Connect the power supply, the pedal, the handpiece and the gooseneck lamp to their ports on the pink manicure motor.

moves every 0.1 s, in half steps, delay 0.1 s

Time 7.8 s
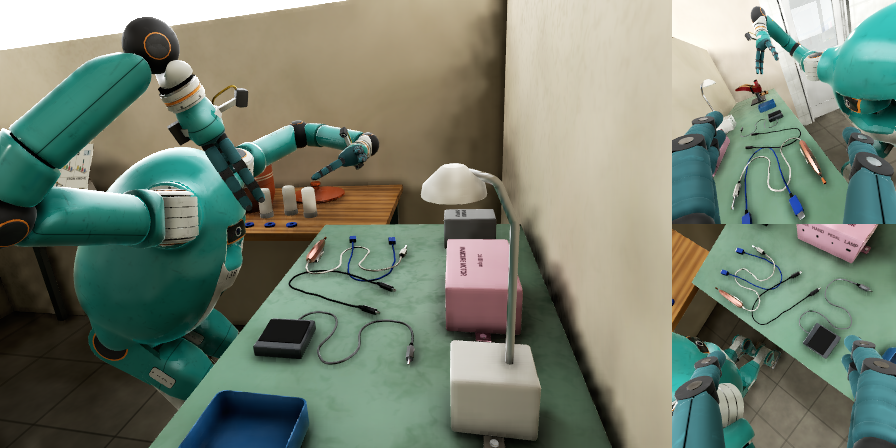C519 R454538430531590532539518410126t500425646i512574647m488574647e384532386 L493559540458506410417538541126t500575645i512426647m488426647e461547642

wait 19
R500496500 L500496500
R498484501e494482502 L500484500e498496501
R498470501e491466503 L498468501e498488501
R498456501499500498500e492456503 L498456501499500498500e496478501
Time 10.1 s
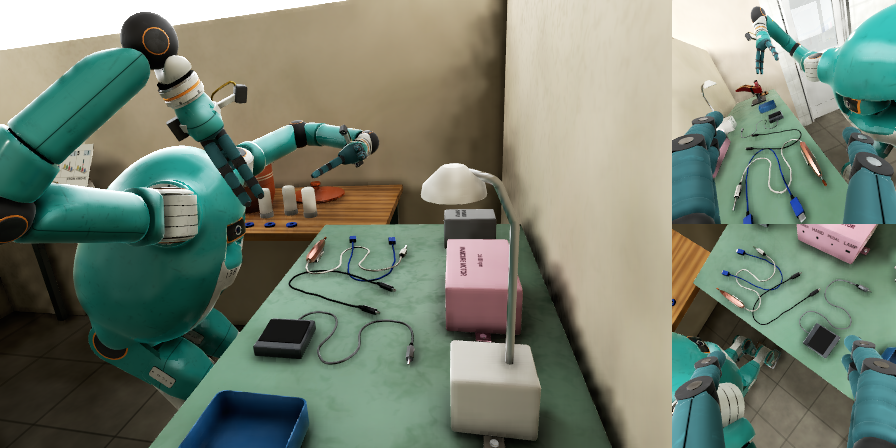C519 R454534430531590532539518410126t500425646i512574647m488574647e383528386 L493555540458506410417538541126t500575645i512426647m488426647e460546642

R498446501e502454499 L500446500e497472499
R499450498e500454500 L500450500e497470499
R500458500e497458499 L500458500e497470499
R500460500e496458499 L500460500e497468499
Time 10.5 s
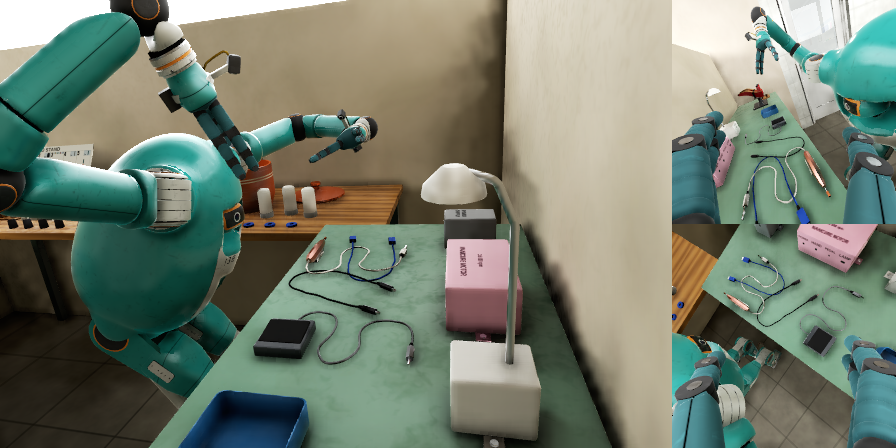C519 R453525430532590531540518410126t500425646i512574647m488574647e383521386 L493546540458506410418539541126t500575645i512426647m488426647e460541642

R500460500e494458500 L500458500e497466499
R500460500e494458500 L497460499e497468499
R500462500e494458500 L497462499e497468497
R500462500e493458498 L500462500e497468497
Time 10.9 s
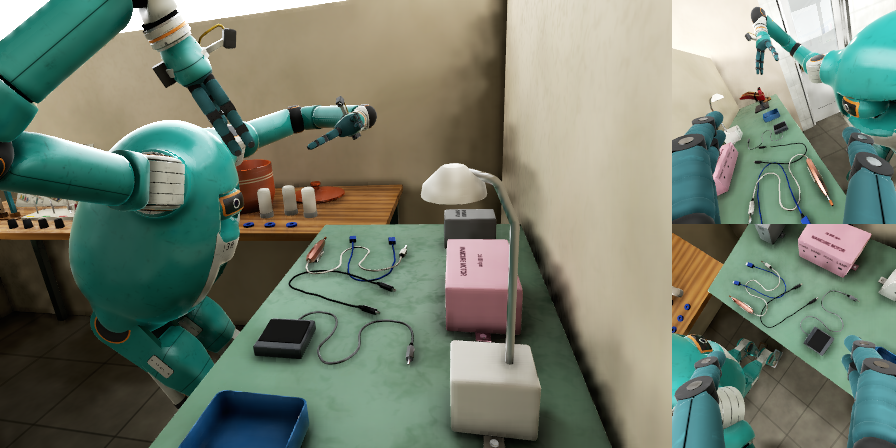C519 R453516430532589532540518410126t500425646i512574647m488574647e382511387 L492537540458506410418539541126t500575645i512426647m488426647e459534641

R500462500e491456499 L500462500e497466497
R500464500e489452499 L503466501e496468495
R502474499e482450502 L503476501e498470494
R506488500e482460504 L502490499501500502500e498482494
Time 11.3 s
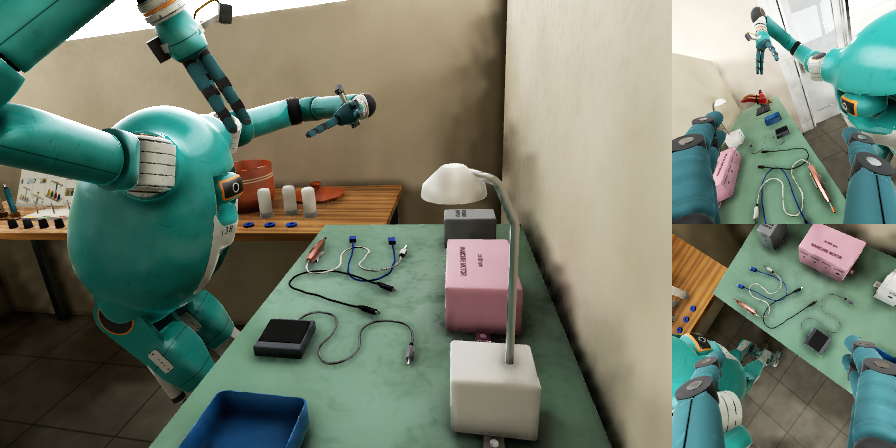C519 R453507430532589532540518410126t500425646i512574647m488574647e381501386 L493529540458506410418539541126t500575645i512426647m488426647e459527640

R504500499501500502500e492480503 L502504499e501500497
R502504499
hold
hold
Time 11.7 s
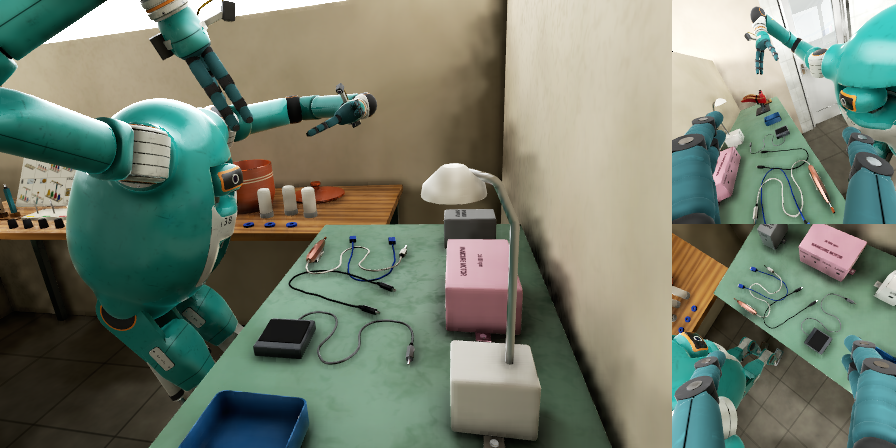C519 R454508430531590532540518410126t500425646i512574647m488574647e379496387 L493529540458506410417538541126t500575645i512426647m488426647e459525640

R498496501
B501498499
B503494495
B506487490
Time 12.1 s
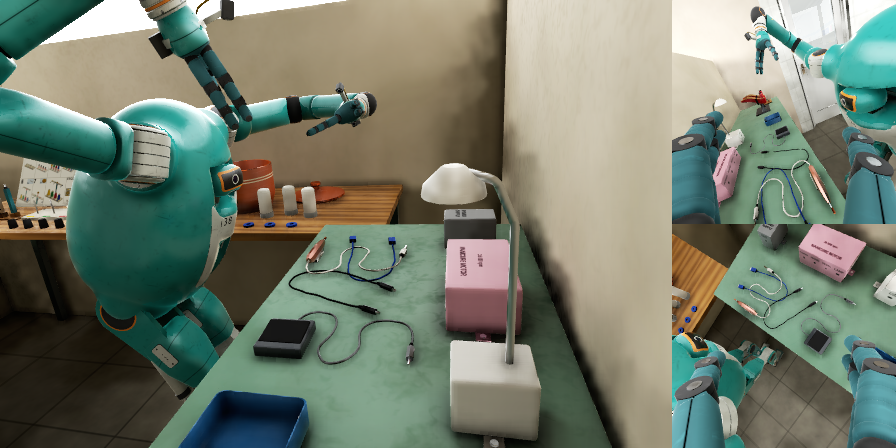C519 R454507429531590531539518410126t500425646i512574647m488574647e379496386 L493529539457506410418538542126t500575645i512426647m488426647e460525638

B509481485
B512475482
B515470478
B516467476
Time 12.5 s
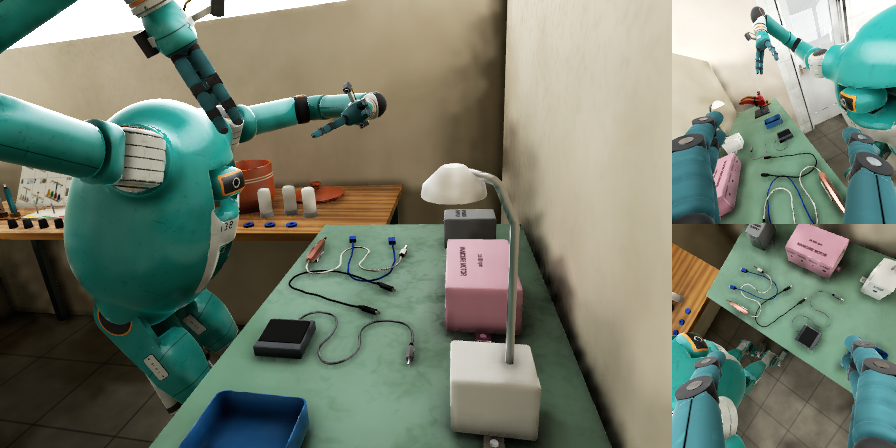C519 R453507415533590530534518408126t500425646i512574647m488574647e376496376 L498529523453506412420538546126t500575645i512426647m488426647e470525624

B516465474
B516465474
B516466474
B515469477
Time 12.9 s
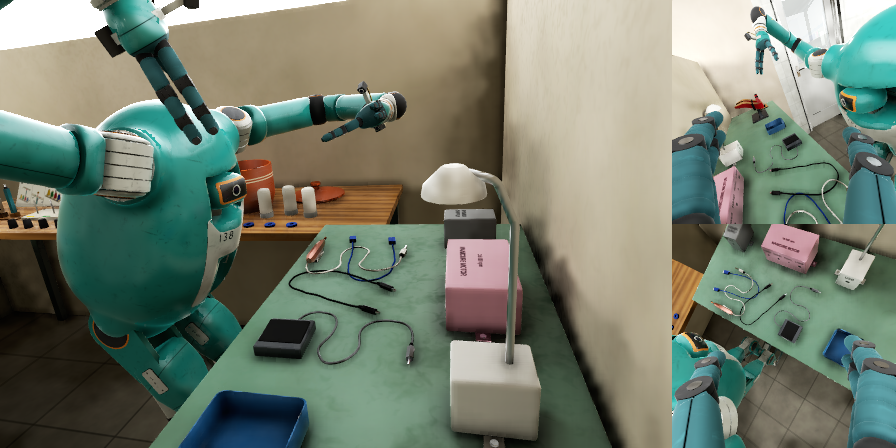C519 R451507394535590527527518405126t500425646i512574647m488574647e371496362 L504529498446506416424538552126t500575645i512426647m488426647e484525601

B513473480
B511478483
B508484487
B505491493
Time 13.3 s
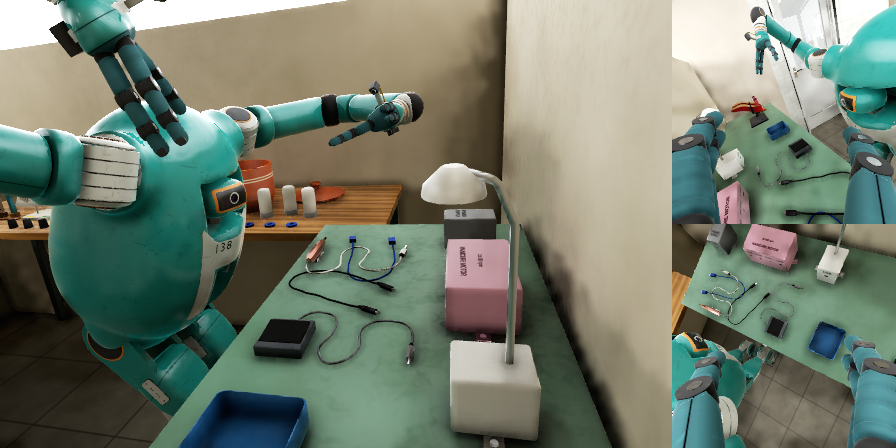C519 R449507380536590526522518404126t500425646i512574647m488574647e367496353 L508529481441506419427538556126t500575645i512426647m488426647e493525586

hold
hold
hold
hold
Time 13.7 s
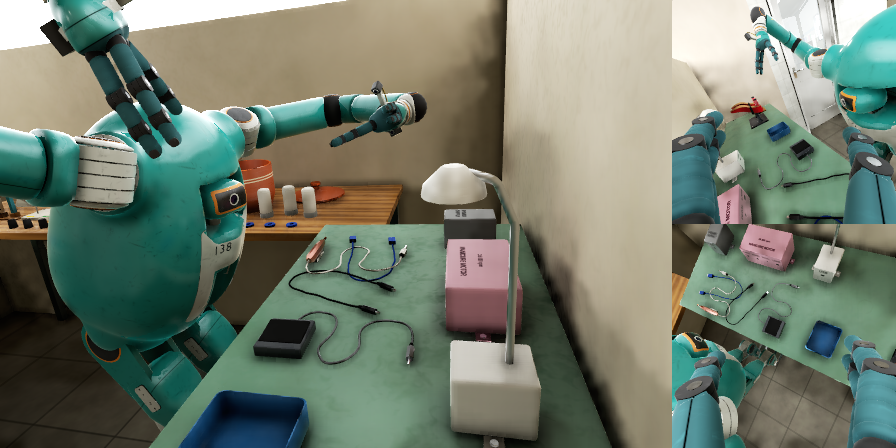C519 R449507380536590525522518404126t500425646i512574647m488574647e367496352 L508529481441506419427538556126t500575645i512426647m488426647e493525585

hold
hold
hold
R511508507510504503500t500501500i500499500m500499500 L501504508496492501500t500498500i500502500m500502500
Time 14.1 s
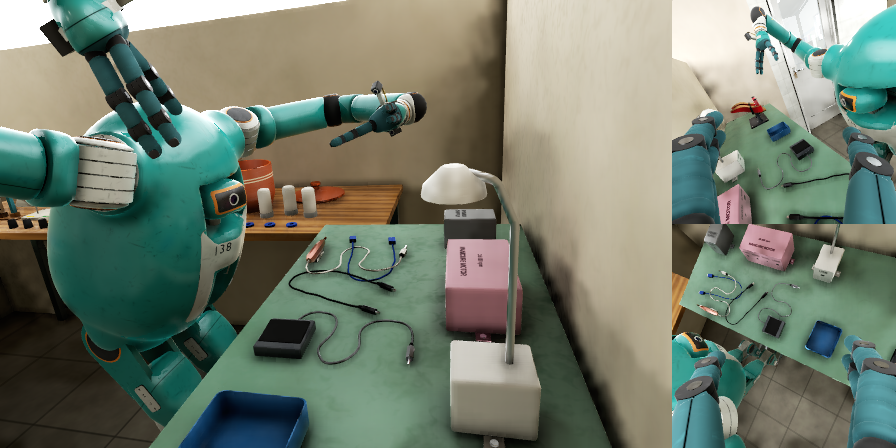C519 R449507380536590525522518404126t500425646i512574647m488574647e367496352 L508529481441506419427538556126t500575645i512426647m488426647e493525585

R526518514520510508500t500510500i500490500m500490500 L503508516492482501500t500490500i500510500m500510500
R545530525535522515500t500512500i500488500m500488500 L507512525487468500500t500488500i500512500m500512500
R558542533548532523500t500511499i500489499m500489499 L510516530485456499500t500489500i500511500m500511500
R566552538561544530500t500508499i500490499m500490499 L512524530488448496500t500492500i500511500m500511500
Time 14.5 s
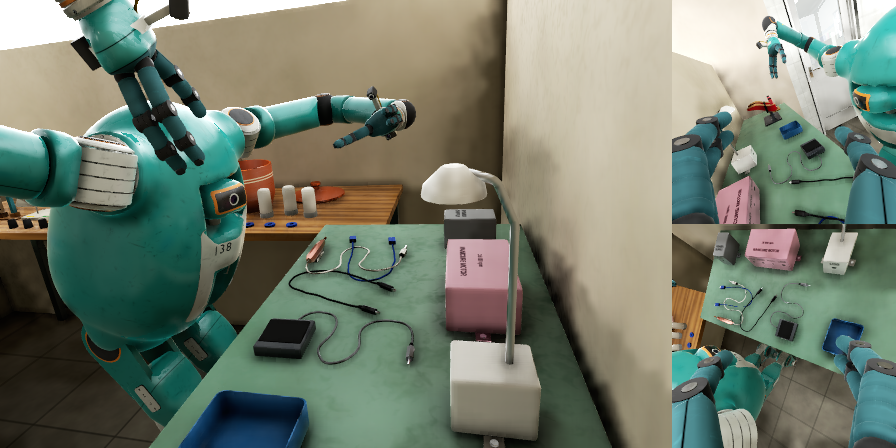C519 R456512384532586539508538408111t500435646i512563647m488563647e370495350 L509530484456500410418541540111t500565646i512437647m488437647e487525591

R571558541567552534500t500506500i500489500m500489500 L514528523492444494500t500494500i500511500m500511500
R570558537568558538500t500506500i500488500m500488500 L517530513499444490500t500495500i500511500m500511500
R567556534567560540500t500506500i500488499m500488499 L520536504506446487500t500494500i500511500m500511500
R564554531566562543500t500507500i500488494m500488494 L522540497516454484500t500493499i500511495m500511495
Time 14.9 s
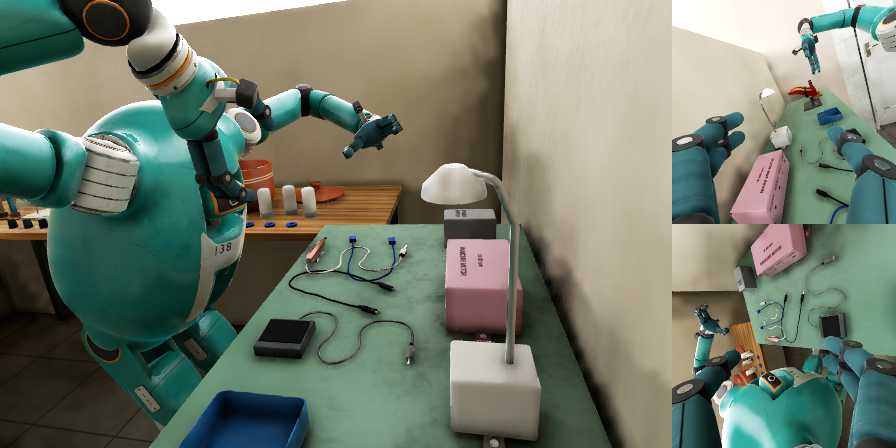C519 R472525394533565568456574450086t500445646i512548646m488548646e379496346 L514538488501499400412548499088t500556646i512451647m488451647e469515602

R561554530564562545500t500508500i500487489m500487489 L522546490526460483500t500492499i500511491m500511491
R559554528563560548500t500509500i500487486m500487486 L523548486533466480500t500492500i500513485m500513485
R554552528561558549500t500509496i500489490m500489490 L521552486539472478500t500491496i500512488m500512488
R551550525557554548500t500509492i500490495m500490495 L518550490542478479500t500491493i500511493m500511493
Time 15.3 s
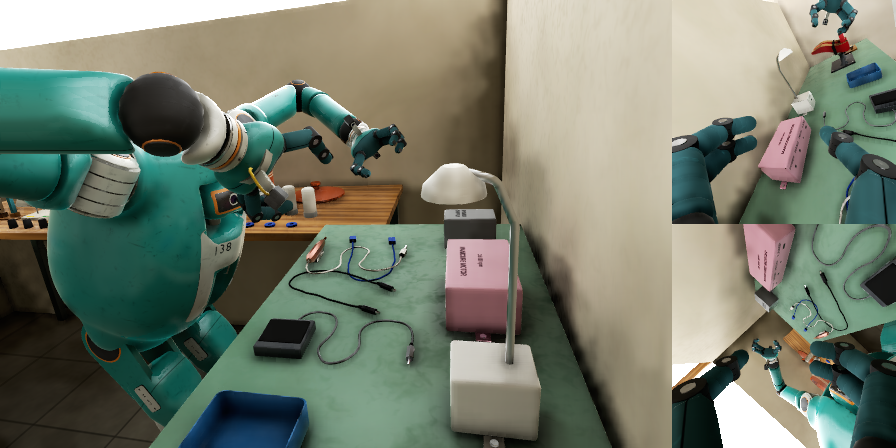C519 R485536401546544577421561512059t500455645i512531633m488531633e385499344 L519549486527519406422562490061t500546645i512468633m488468633e468514603

R546546524554552547500t500509488i500491498m500491498 L516546490542484479500t500491489i500510497m500510497
R546546522555552549500t500512487i500494499m500494499 L516544486543492477500t500488487i500506499m500506499
R548550522558554552500t500510491i500494499m500494499 L514548480549498477500t500490491i500505500m500505500
R548552523559554556500t500508496 L508550474551508476500t500492495i500504500m500504500e557522468
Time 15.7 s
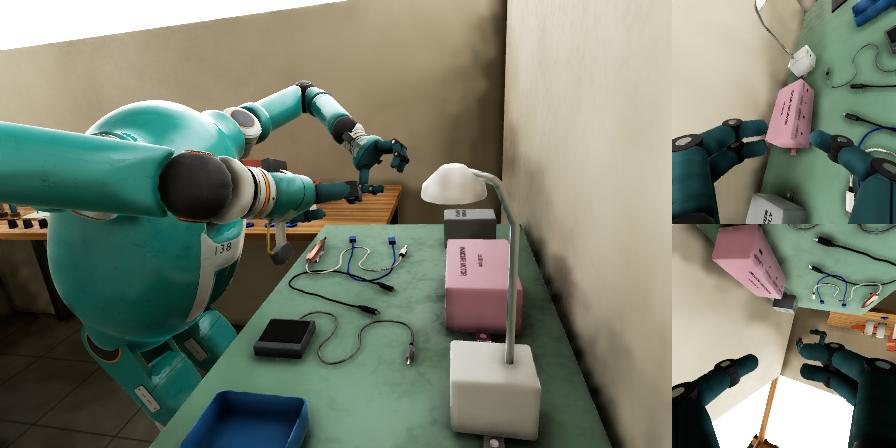C519 R496546406561532572422513561036t500469630i512522631m488522631e393504340 L523560483539543418434575508038t500531631i512477631m488477631e475515599

R548554523558554558500t500506499 L501550466551518476500t500494499e565524456
R546554522554556559500t500505500i500499500m500499500 L498546463550526479500t500495500e567516449
R545556520553556562500 L497540461550534479500t500496500i500500499m500500499
R543556521553558560500t500506499i500497499m500497499 L493540462550542480500t500494499i500502499m500502499
